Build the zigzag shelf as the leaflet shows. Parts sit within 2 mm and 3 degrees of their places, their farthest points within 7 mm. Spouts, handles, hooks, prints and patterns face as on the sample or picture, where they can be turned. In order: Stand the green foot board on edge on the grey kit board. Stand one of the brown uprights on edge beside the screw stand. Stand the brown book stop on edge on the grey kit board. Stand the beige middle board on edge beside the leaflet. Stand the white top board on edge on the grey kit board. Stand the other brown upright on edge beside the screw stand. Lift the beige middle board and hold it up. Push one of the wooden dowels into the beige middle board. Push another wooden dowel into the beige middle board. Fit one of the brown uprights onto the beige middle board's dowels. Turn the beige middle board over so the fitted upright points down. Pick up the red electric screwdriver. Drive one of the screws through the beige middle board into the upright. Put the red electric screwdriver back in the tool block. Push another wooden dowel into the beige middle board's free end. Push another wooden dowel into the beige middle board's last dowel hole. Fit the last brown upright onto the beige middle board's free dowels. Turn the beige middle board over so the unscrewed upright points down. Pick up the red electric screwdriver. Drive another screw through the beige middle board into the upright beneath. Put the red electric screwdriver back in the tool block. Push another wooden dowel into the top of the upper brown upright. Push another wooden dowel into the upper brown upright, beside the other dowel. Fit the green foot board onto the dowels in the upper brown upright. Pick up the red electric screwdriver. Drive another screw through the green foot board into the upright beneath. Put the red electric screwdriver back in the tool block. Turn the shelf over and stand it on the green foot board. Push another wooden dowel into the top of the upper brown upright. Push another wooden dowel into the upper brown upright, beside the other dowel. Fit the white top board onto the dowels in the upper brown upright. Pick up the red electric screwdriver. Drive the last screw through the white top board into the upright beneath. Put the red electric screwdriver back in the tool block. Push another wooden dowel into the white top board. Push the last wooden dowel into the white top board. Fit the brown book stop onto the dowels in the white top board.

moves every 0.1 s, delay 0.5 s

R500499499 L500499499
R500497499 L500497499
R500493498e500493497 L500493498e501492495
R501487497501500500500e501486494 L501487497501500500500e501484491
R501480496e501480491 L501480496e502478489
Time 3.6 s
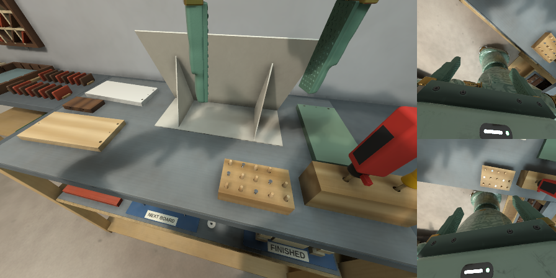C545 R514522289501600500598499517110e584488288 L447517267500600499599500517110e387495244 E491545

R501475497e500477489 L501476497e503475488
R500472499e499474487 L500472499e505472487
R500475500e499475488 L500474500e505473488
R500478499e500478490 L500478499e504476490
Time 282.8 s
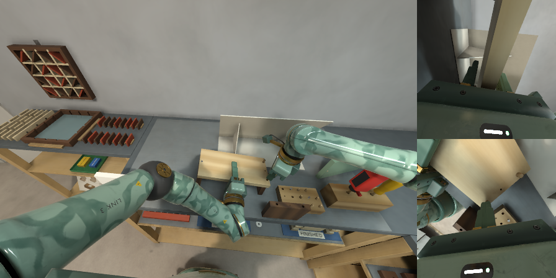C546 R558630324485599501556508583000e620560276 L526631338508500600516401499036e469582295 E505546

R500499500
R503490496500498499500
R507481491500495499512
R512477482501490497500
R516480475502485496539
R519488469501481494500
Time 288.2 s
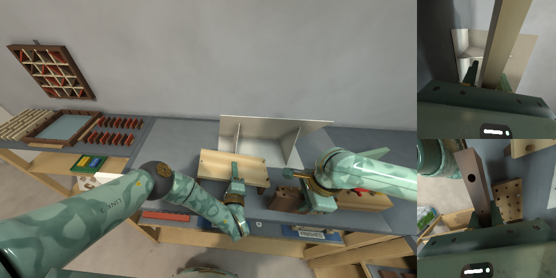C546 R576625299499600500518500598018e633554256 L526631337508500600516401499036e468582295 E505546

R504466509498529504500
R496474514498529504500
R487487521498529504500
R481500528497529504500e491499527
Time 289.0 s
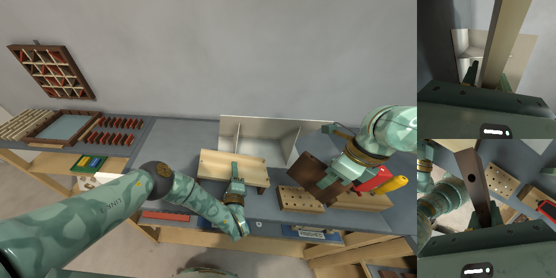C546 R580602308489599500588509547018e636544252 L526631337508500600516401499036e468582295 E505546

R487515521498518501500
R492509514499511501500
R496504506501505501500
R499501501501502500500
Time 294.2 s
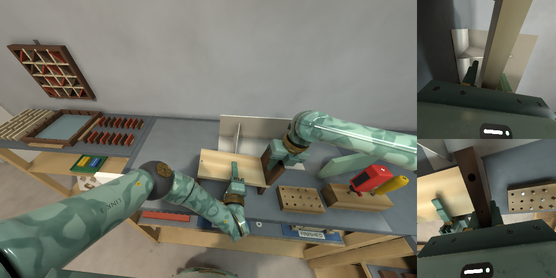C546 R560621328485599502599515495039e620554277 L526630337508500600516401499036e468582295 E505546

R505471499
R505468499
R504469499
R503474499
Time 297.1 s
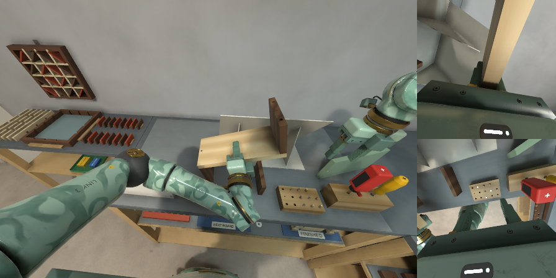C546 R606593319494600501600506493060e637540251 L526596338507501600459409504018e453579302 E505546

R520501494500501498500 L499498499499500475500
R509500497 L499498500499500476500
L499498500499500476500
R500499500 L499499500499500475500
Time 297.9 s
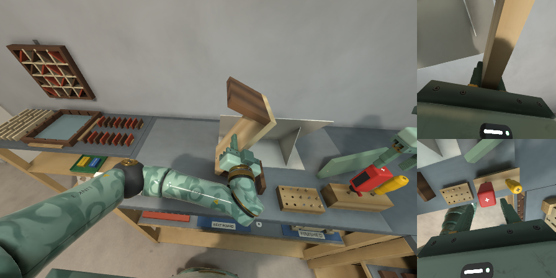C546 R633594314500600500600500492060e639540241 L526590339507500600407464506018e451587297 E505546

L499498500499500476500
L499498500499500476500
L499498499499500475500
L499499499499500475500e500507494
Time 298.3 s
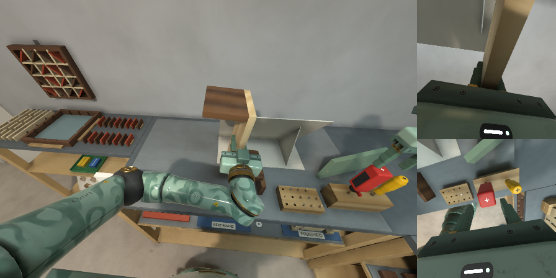C546 R633594314500600500600500492060e639540241 L526591339506500600400506506018e450591294 E505546

L499500499499500476500
L499505500499500476500
L499513500499500476500
L499524500499500476500
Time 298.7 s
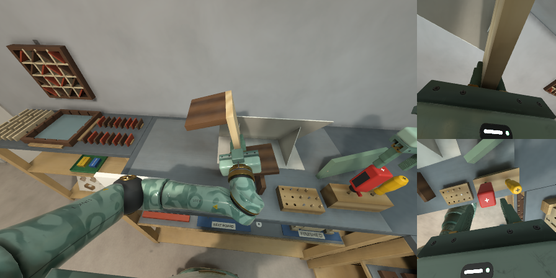C546 R633594314500600500600500492060e639540241 L526591339506500600408539505018e450595290 E505546

L499534500499500476500e499512486
R500500499 L499542500499500475500e500511485
L499545500499500476500e502511484
L499543499499500478500e504510484
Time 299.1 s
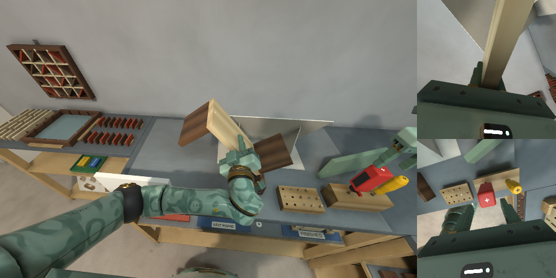C546 R633594314500600500600500492060e639540241 L525595339505500600432574504018e450599286 E505546

L499538499499500481500
L499528500499500486500
L499517500499500491500
L499507499
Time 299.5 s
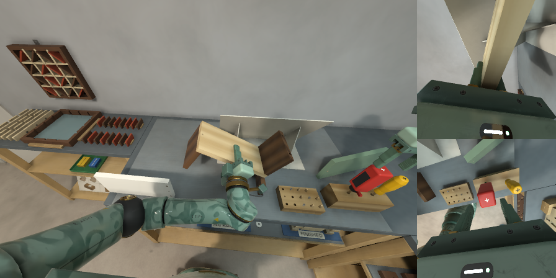C546 R633594314500600500600500492060e639540241 L525611340505499600461592503018e450604279 E505546

L499501499500500499500
hold
hold
hold
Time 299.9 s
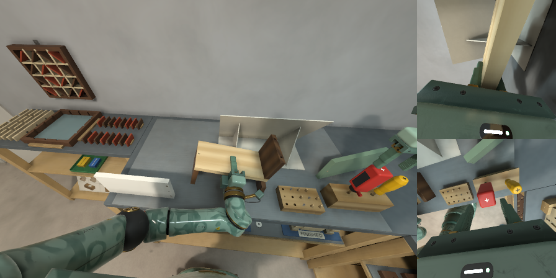C546 R633594314500600500600500492060e639540241 L525624340505500600482598501018e452607274 E505546

hold
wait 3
R499499499
hold
hold
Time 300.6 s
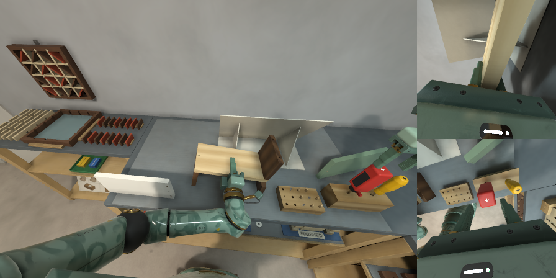C546 R633594314500600500600500492060e639540241 L525625340505500600483599500018e452607274 E505546

hold
L503501496
L505504493
R500499499 L507505491
L506504492
L504502495
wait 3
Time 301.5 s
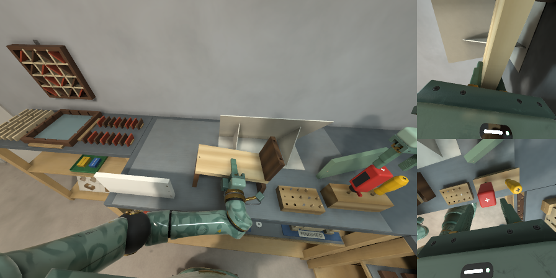C546 R633594314500600500600500492060e639540241 L526626338504500600483599500018e455607273 E505546

L499499499501500499500
L499502499
L500504499
L500504499
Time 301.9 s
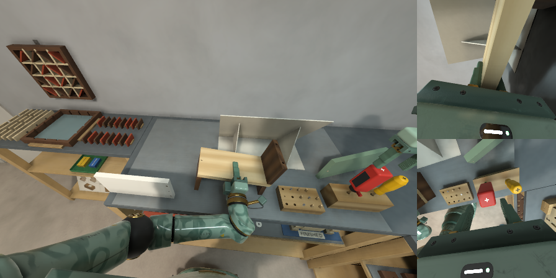C546 R633594314500600500600500492060e639540241 L528628337505500600483599500018e456608272 E505546

L500504499
L500504499
L500504499
L499505500
L500498500500500500500
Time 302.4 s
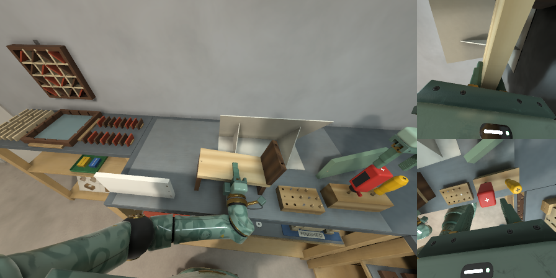C546 R633594314500600500600500492060e639540241 L528629337504500600484599501018e456608271 E505546

L499498500501500501500
hold
L499498499
hold
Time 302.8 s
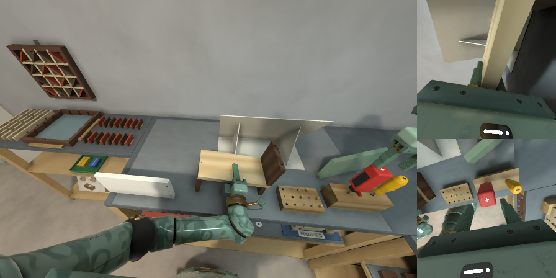C546 R633594314500600500600500492060e639540241 L528631337504500600485599501018e457608271 E505546

hold
hold
hold
R500500499
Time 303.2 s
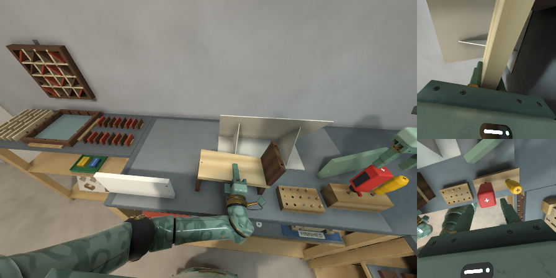C546 R633594314500600500600500492060e639540241 L528631337505500600485599501018e457608271 E505546

R500505500 L499498499501500502500
R501512501500499500500
R501524501
R501533500
R500537499
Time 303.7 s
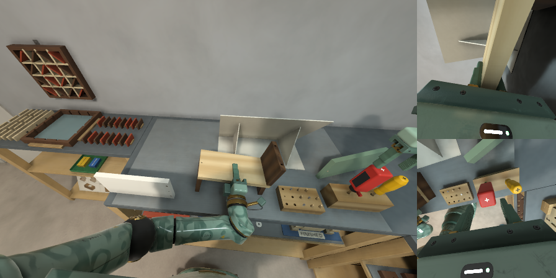C546 R633594314500600500600500492060e639540241 L528631337504500600485599501018e457608271 E505546

R500535499500500500490
R499525500
R499514500
R500506499
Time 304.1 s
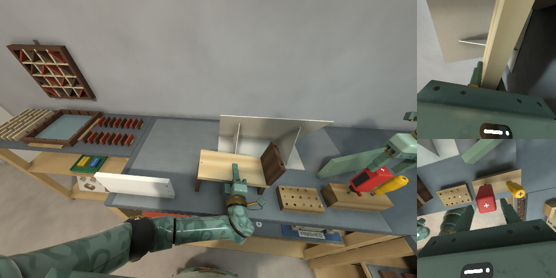C546 R633604314500600499600500493060e639542242 L528630337504500600485599501018e457608271 E505546

hold
R500499499
R499499499500500500460
R499499499500500500460
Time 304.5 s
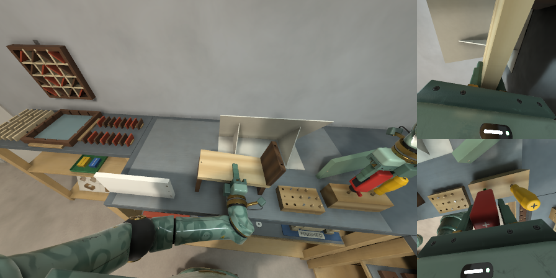C546 R633615314500600499600500493050e638545243 L528630337504500600485599501018e457608271 E505546

R500499499500500500490
R500499499500500500490
R500499499500500500490
hold
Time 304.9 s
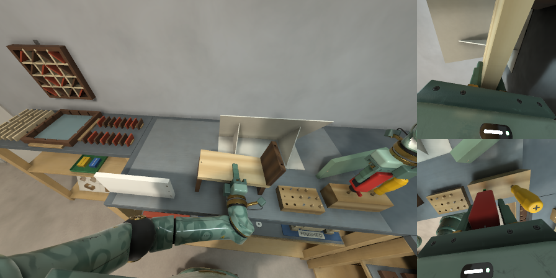C546 R633616314500600499600500493041e639545243 L528631337504500600485599501018e457608271 E505546

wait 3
R500494500
R500487500
R500477500
R499468499
R499462499
R499461500
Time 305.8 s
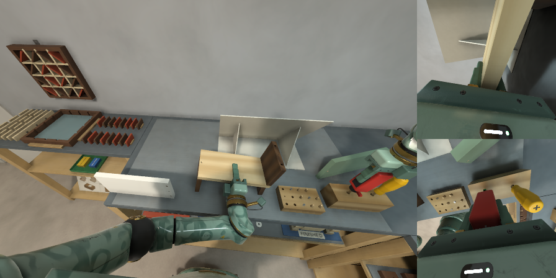C546 R633615314500600499600500493042e639545243 L528631337504500600485599501018e457608271 E505546

R499467500
R499477500
R500487500
hold
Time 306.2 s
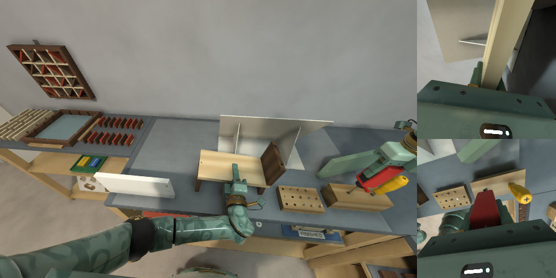C546 R633602314500600500600500493042e639543242 L528631337504500600485599501018e457608271 E505546

hold
hold
R492497498500498500500
R484496496500495500500
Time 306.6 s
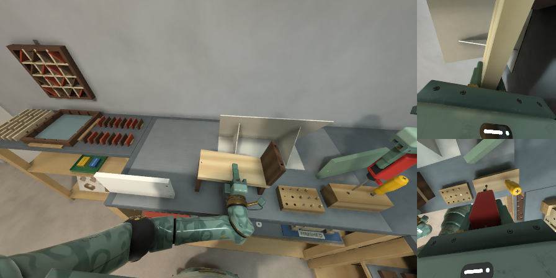C546 R634594315500600499600500493042e639541242 L528631337504500600485599501018e457608271 E505546

R473494494500492500500
R463494493500488500500
R454495492501484500500
R449497491501481500500
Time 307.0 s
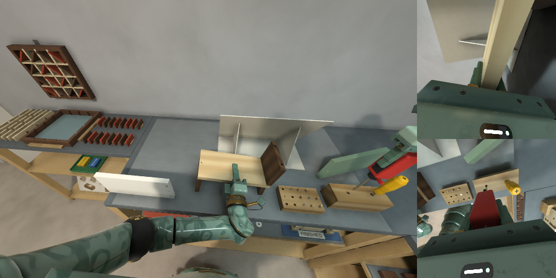C546 R632594314500600499600500494042e639541242 L528631337504500600485599501018e457608271 E505546

R449502491500480500500
R452509492500482501500e497500513
R458516492500485501500e496501514
R465518493500488500500
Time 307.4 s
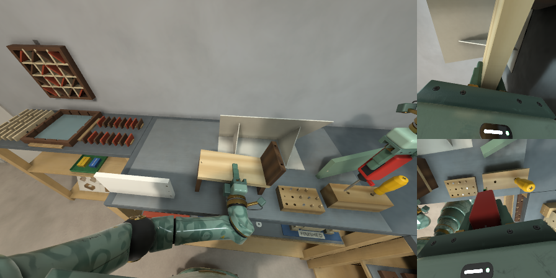C546 R615592311500600500599500514042e639541242 L528631337504500600485599501018e457608271 E505546

R475516495500492500500
R484511497500495500500
R492505498
hold
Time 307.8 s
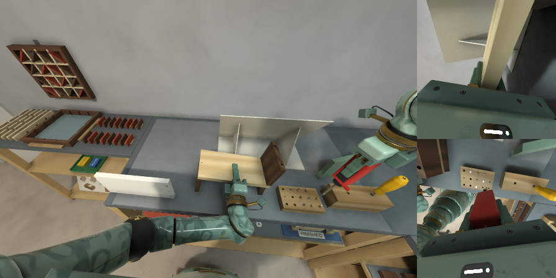C546 R598596308500600501593500536042e638541246 L528631337504500600485599501018e457608271 E505546

R499499499
hold
hold
hold
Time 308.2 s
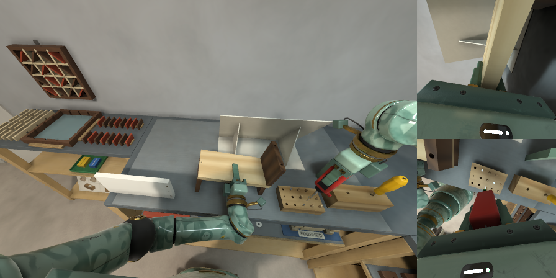C546 R590602307500600501590500544042e637543250 L528631337504500600485599501018e457608271 E505546

hold
R500502497
R500506495
R500508495501499501500
R500507497
R500505498500500500500
R500503499
R499502499
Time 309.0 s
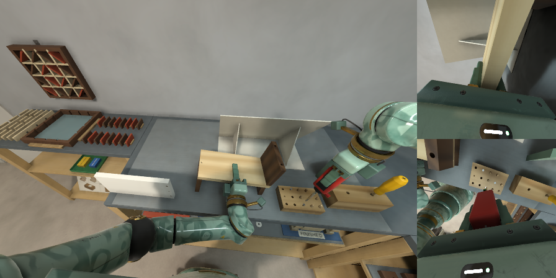C546 R591603306500600500590500544042e637544249 L528631337504500600485599501018e457608271 E505546

R499502499
R500502499
R500502499
R500503499 L500499500
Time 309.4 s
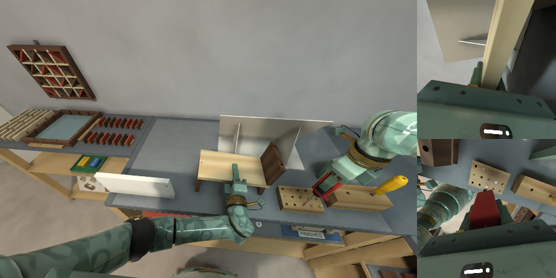C546 R591606305499600501590500544042e637544248 L528631337504500600485599501018e457608271 E505546

R500504500
hold
hold
hold
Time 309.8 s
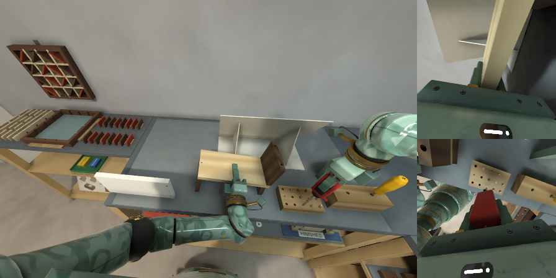C546 R591607305499600501590500544042e637545249 L528631337504500600485599501018e457608271 E505546

R500503499
hold
R500501499
R500500499
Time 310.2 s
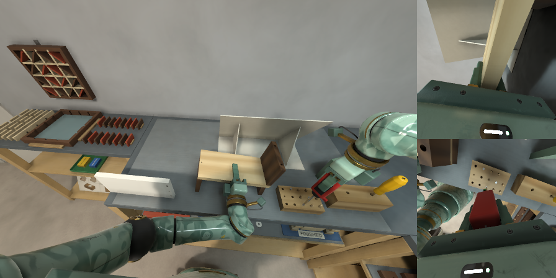C546 R591607306500600501590500544042e637545249 L528631337504500600485599501018e457608271 E505546

R500498499
R500497499
R500495500
R499493500
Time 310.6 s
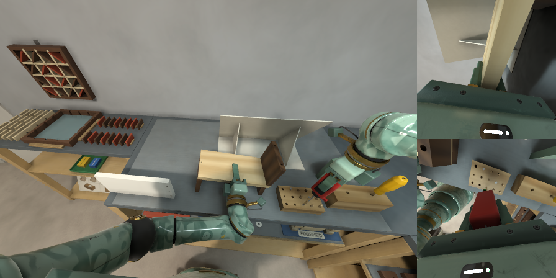C546 R591607305499600501590500544042e637545249 L528631337504500600485599501018e457608271 E505546

R499492499
R500491499
R500490500
R499489500
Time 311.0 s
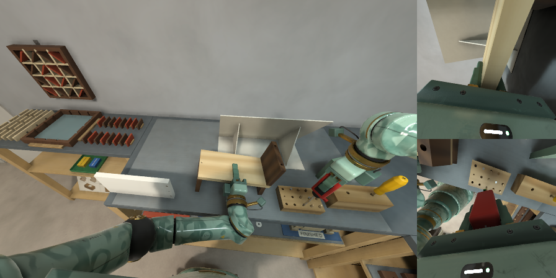C546 R591606305499600501590500544042e637544248 L528631337505500600485599501018e457608271 E505546

R499489499
R500487500
R500484503
R500481506
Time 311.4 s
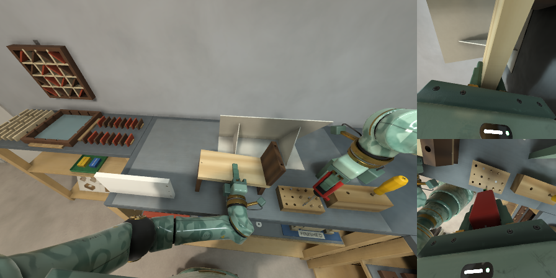C546 R591603305499600501590500544042e637544248 L528631337505500600485599501018e457608271 E505546

R499482507
R499485506
R499491504
R500496501
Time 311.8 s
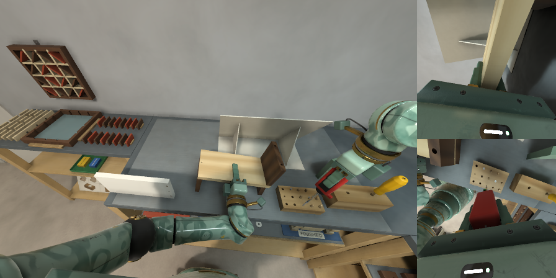C546 R591599306499600501590500544042e637542249 L528631337505500600485599501018e457608271 E505546

hold
hold
R499491500
R498482500
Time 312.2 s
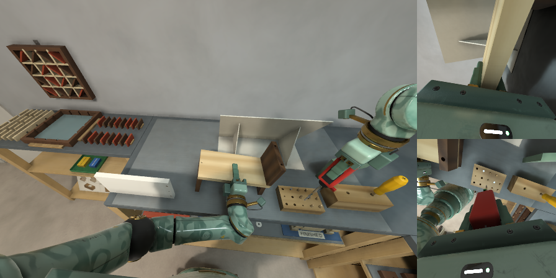C546 R591592308499600501590500544042e637541251 L528631337505500600485599501018e457608271 E505546

R496469500
R494459500
R493450501500499501500
R492445502
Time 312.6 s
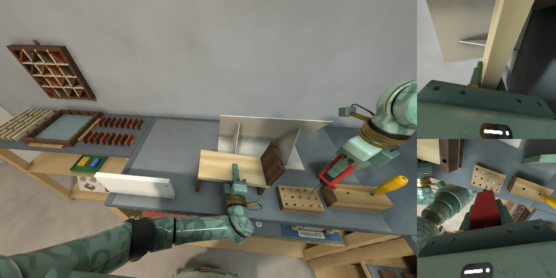C546 R591591309499600501590500544042e636540251 L528631337505500600485599501018e457608271 E505546

R490446503
R486450504501499500500
R476461508501499501500
R466474511500498502500
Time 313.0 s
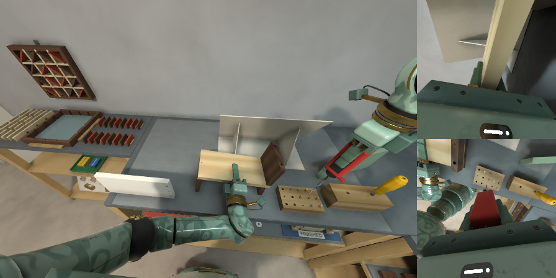C546 R589575309499600501590501544042e635534254 L528631337505500600485599501018e457608271 E505546

R456486515500498502500
R448494517501497502500
R445498518501497503500
R444498518501497504500
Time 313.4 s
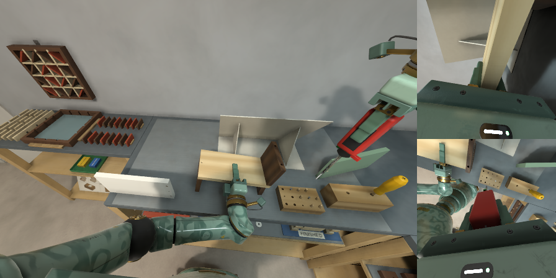C546 R582555311498600501589501545042e631524260 L528631337504500600485599501018e457608271 E505546

R445498518501497504500
R445499518501497503500
R445500518501497503500
R445501518501497503500
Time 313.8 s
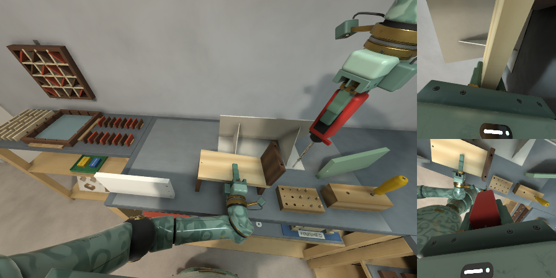C546 R562552318495600501587504549042e620518274 L528631337505500600485599501018e457608271 E505546

R447506517502497503500
R450513516502497503500e462513523
R453522516501498503500e465522521
R456529515501498503500
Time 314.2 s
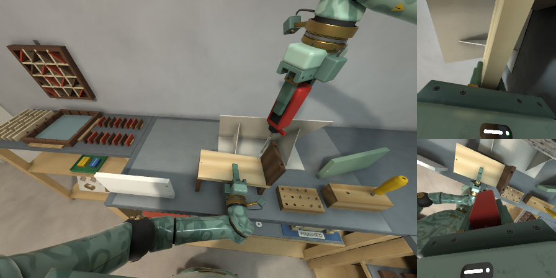C546 R539552326490600501585508553042e604516288 L528631337505500600485599501018e457608271 E505546

R461531514
R466528511501499502500
R475521508501499502500
R484514505
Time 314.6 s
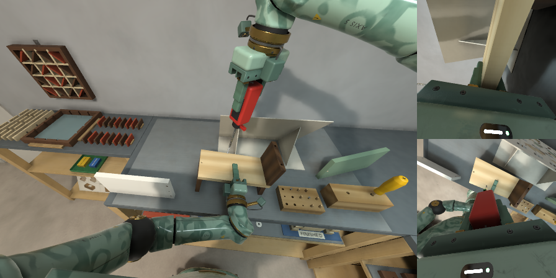C546 R515559333486599501582511556042e587520298 L528631337504500600485599501018e457608271 E505546

R493506503
hold
R500499499
hold
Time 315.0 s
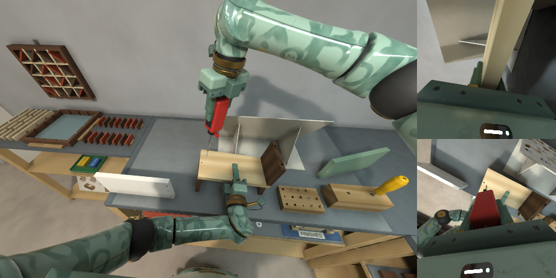C546 R503569337484599502581512558042e575529302 L528631337505500600485599501018e457608271 E505546

hold
hold
hold
R501502497
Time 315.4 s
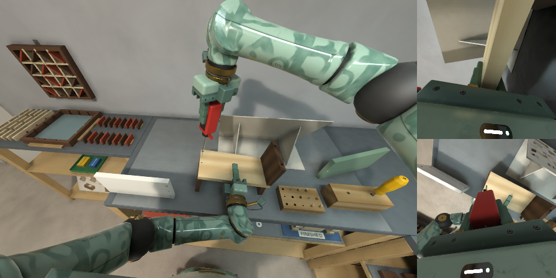C546 R501571338484599502581512558042e573530303 L528631337505500600485599501018e457608271 E505546

R501506495500499500500
R500508495
R500507497
R500505499
R499504499
R499504499
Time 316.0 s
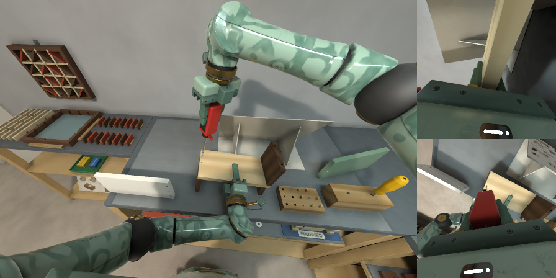C546 R501573337484599502580512558042e574531303 L528631337505500600485599501018e457608271 E505546

R499504499
R499504499
R499503499
hold
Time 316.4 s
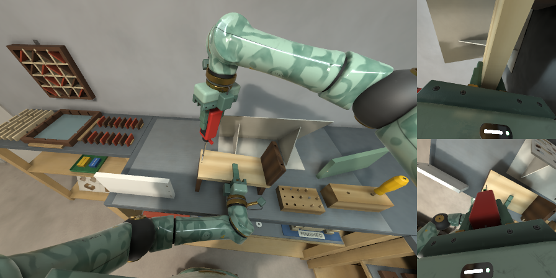C546 R501576336484599502580512559042e574533303 L528631337505500600485599501018e457608271 E505546

R500499499
hold
hold
R499502499
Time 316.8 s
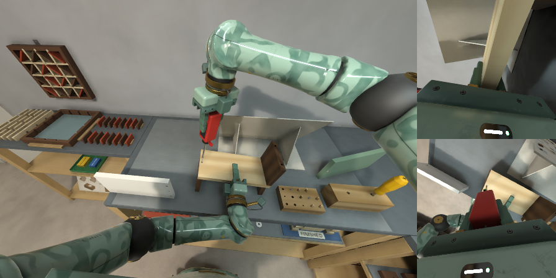C546 R500578336484599502580512559042e574534303 L528631337505500600485599501018e457608271 E505546

R499505499
R498507499
R499506500
R499503499
